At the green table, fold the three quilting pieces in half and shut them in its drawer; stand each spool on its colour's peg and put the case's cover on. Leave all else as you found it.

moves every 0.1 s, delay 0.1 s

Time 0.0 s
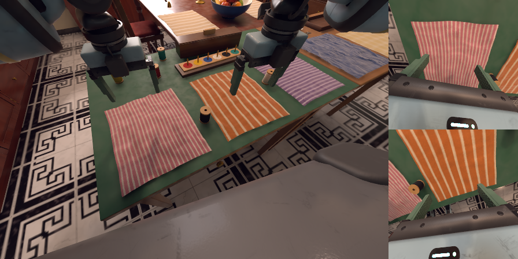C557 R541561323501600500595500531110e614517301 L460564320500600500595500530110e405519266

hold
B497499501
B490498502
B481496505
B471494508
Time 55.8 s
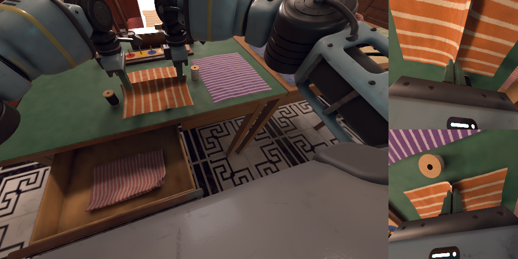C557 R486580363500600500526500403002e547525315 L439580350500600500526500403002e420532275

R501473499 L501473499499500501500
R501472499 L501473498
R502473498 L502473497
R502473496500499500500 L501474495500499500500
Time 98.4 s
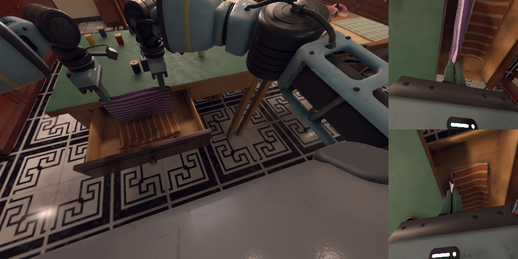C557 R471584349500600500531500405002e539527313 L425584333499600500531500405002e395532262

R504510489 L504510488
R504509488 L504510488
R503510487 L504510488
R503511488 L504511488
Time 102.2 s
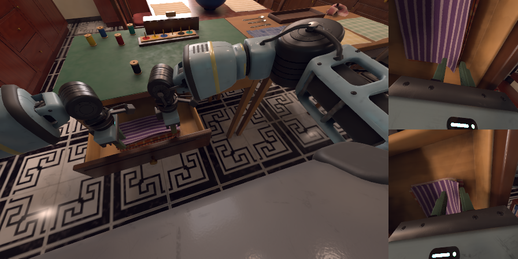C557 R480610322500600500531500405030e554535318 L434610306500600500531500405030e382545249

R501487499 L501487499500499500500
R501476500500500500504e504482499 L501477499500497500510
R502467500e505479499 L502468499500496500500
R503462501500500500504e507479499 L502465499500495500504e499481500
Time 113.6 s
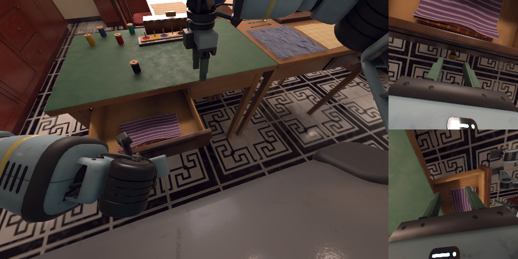C557 R505565346500600500531500405058e575515315 L468604284485588544595500531047e399545265

L499503502
L499506503e500499500
L498508504
L498510505
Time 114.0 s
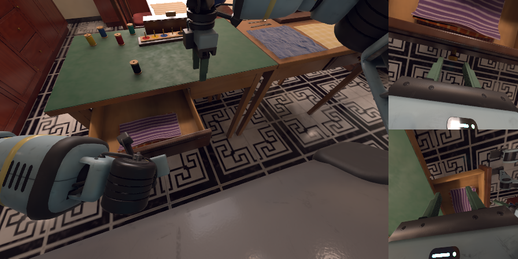C557 R505565346500600500531500405058e575515315 L467605285485589544595500531047e399545264

L498512506500500500497
L497513506
L498512506
L498510505
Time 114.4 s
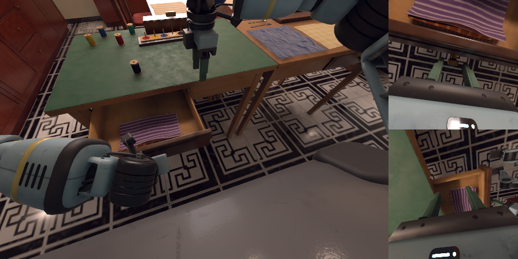C557 R505565346500600500531500405058e575515315 L466611287485589544595501531044e398548264

L498507504
L499505502
L500503501
hold
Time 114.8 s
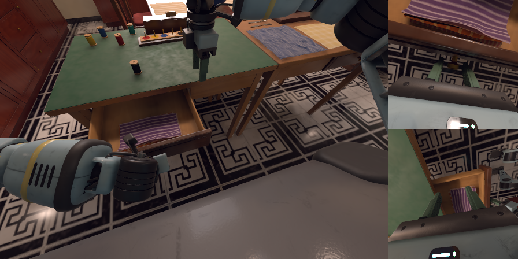C557 R505565346500600500531500405058e575515315 L465614289485589544595501531044e398550263

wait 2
L500500500500500500460
L500500500500500500460
L500500500500500500462
hold
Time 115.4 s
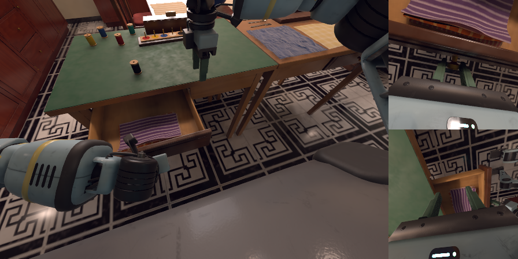C557 R505565346500600500531500405058e575515315 L465614289485588544595501531026e398550263

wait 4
L500500502501500500500
L499500504
L498500509502500500500
L496500514504500501500e499495500
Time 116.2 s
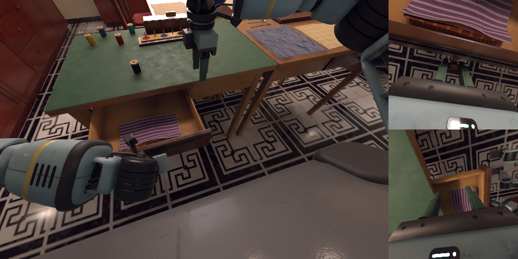C557 R505565346500600500531500405058e575515316 L465614289485588544595501531025e398550263

L494499521505500501500
L493499525506500501500
L492499527507500501500
L492499527507500502500
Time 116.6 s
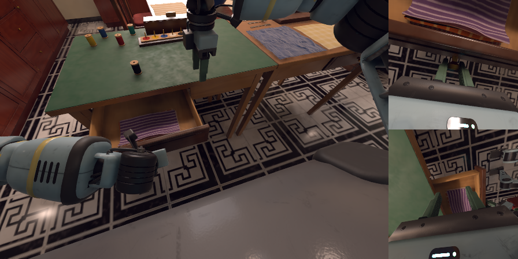C557 R505566346500600500531500405058e575516316 L463614295484586549595500531025e397549263

L492499528507499502500
L492499528507499501500e499496500
L492499528507500501500e499495500
L492499527507500502500
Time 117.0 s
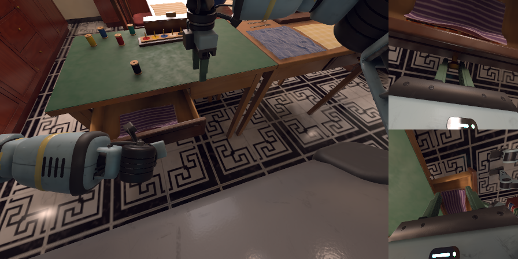C557 R505566346500600500531500405058e575516316 L461614304482582555595500531025e397548263

L492498527507500502500
L492498527507500502500
L491498527507500502500
L491498527507500502500e501498501
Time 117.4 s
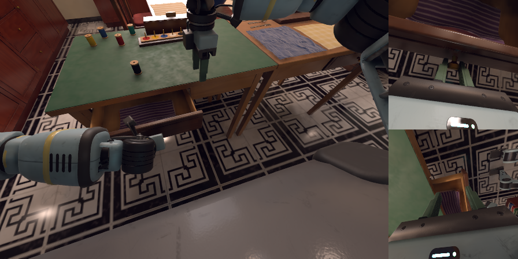C557 R505566346500600500531500405058e575516316 L458614313480577561595500531025e397548263

L491498528507499502500e501497502
L491498528507499502500e502499502
L492498527507499502500e502500502
L492498526506500502500e501500501
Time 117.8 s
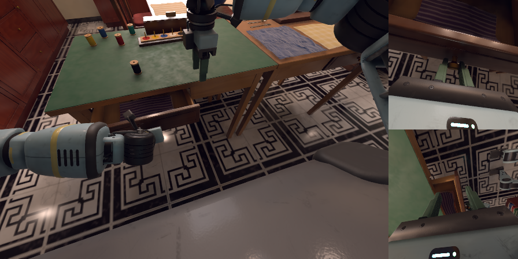C557 R505566346500600500531500405058e575516316 L455613322478571567595500531025e397548263

L492498526506500501500e502500501
L491498527507500502500
L491497527507500502500
L491497527506500502500
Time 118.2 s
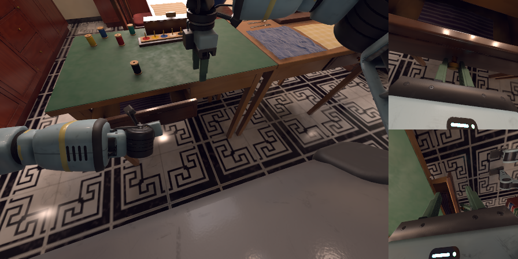C557 R505566346500600500531500405058e575516316 L452613330477565572595500531025e398548264

L491497527505500501500
L491497526505499501500e504499503
L491497526505499501500e505498504
L491497526e504499503
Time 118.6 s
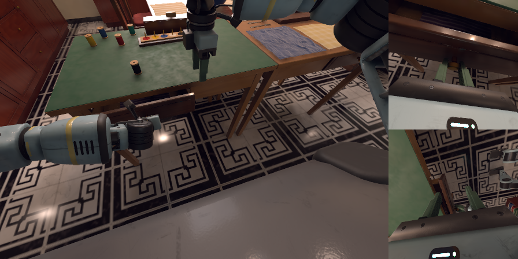C557 R505566346500600500531500405058e575516316 L449613339475561575595500531025e399549265

L492497525503500501500e504500503
L492497523504500501500e504500503
L493497519
L494497517
